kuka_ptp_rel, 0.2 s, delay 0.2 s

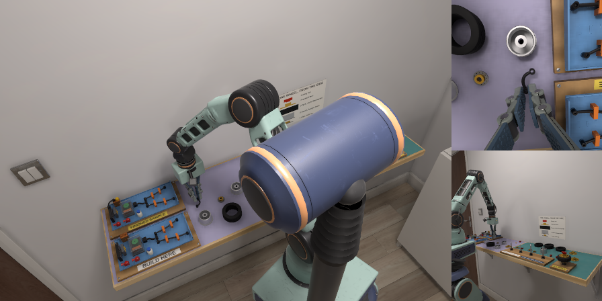R joints 12 32 21 106 -15 45 28, 506 40 54, 0 0 -100, 19 98 0, 8. Torso joints 352. Base. Camera -187 396 1005, 57 -43 -70, -68 -72 -11

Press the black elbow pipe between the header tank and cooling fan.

PTP_REL {A1 -0.72, A2 1.59, A3 5.22, A4 -2.57, A5 -3.65, A6 2.54, A7 -8.42}
GRIP(0.0)
SET_torso({t1 1.7})
